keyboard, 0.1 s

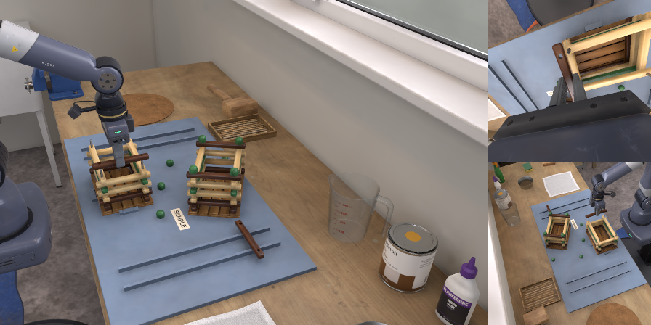R -298 624 1003, 1 100 1, -41 0 91, 15. Base. Camera 794, 1 53 85, 100 -2 0

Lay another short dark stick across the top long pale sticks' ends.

> a1 f1 w3 x15
